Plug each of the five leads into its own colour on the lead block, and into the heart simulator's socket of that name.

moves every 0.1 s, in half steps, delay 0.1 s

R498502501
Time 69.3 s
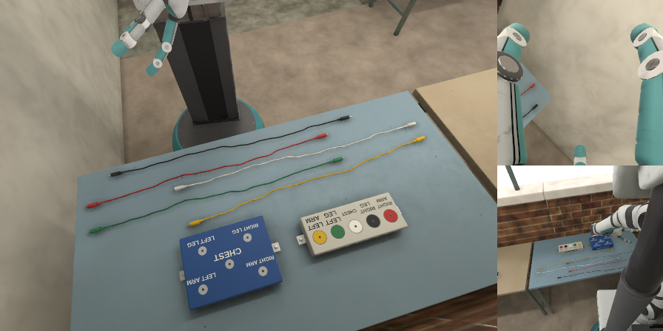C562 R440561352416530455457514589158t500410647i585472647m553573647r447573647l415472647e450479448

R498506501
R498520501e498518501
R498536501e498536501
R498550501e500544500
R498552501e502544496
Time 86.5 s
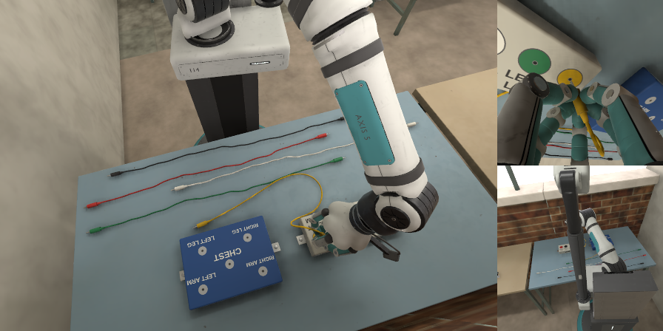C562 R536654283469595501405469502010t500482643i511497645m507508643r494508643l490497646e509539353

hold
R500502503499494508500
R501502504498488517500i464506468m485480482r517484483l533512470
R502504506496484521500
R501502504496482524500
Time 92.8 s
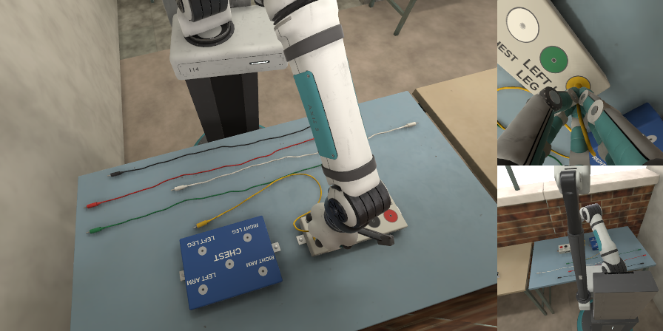C562 R537655283500600499403500477000t500490648i507497651m503505650r495505650l491496649e500530355

R498496501t500496497i504500497m502503496r499502496l499500495
R498488501t500484500i516496496m512516499r491514496l486496497
R498478501t500484500i520495498m511515498r489517497l484496498
R503466500i515495498m509512499r492514499l485496500
R508462501t500497500i507498500m504505499r496507500l493498501
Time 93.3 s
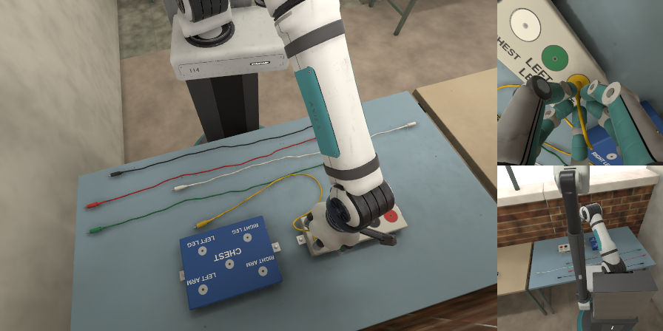C562 R537652283500600500403500477024t500477647i518494647m511515648r489514646l482494646e499529356

R518462501r499501500l498499501
R523472500t500501500
R516486500l501500500
hold
hold
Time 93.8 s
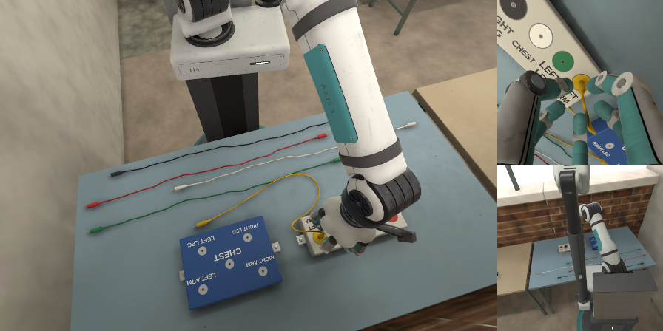C562 R541644283499600500403499477035t500474647i525492647m515520647r485521647l475492647e500527358

hold
R498500501
R494496502495498497500t500504500i496501500m498497500r502497500l503501500
R488490504487492493500t500504498i495502498m497496498r503496498l505501498
R478484507480480490500t500514493i481506490m488484490r511484490l519506490
R465484510475466491500t500502500i498501500m499499500r501499500l502501500
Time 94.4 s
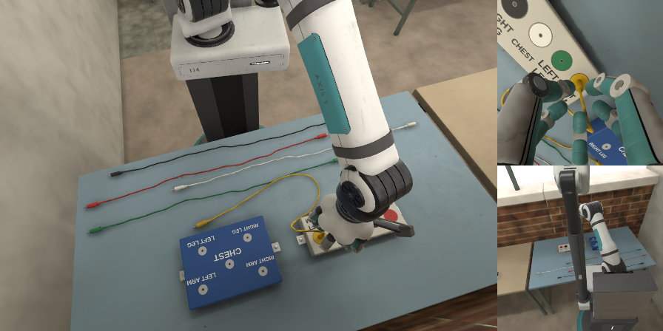C562 R540643283503600494404501472027t500478646i521493646m513517646r487517645l479493646e498524360

R450486511473454495500t500504499i494502498m496495498r503496498l505502498
R442490513474448503500t500510495i485505491m491488492r509488492l514505492
R440492514476444509500t500499501i501499501m501501501r499502501l498499501
R440496514479442512500t500493504i509497505m506508505r495507505l492497505
R437498514480442513500
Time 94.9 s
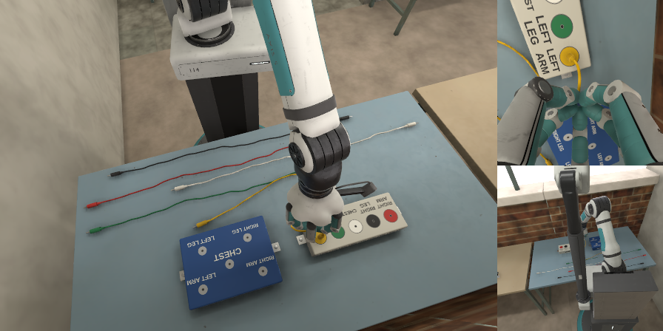C562 R526639286511596475426490433011t500485644i511496643m507510643r492510642l488496642e489512370

R437500514482442516500
R437502514485442520500
R437504511486442521500
R437504511487444523500l499500500
R437506514489444524500
